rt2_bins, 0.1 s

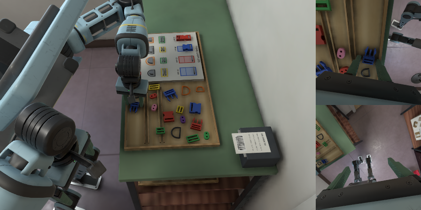R 396 -173 311, 0 0 -100, 0 -100 0, 110. L 366 233 31, 0 0 -100, -99 -11 0, 44. Base. Camera 641 -337 907, -17 55 -82, 96 27 -2

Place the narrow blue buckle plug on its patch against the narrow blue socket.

0 128 128 128 128 128 128 0 128 128 128 128 128 128 246 128 128 128
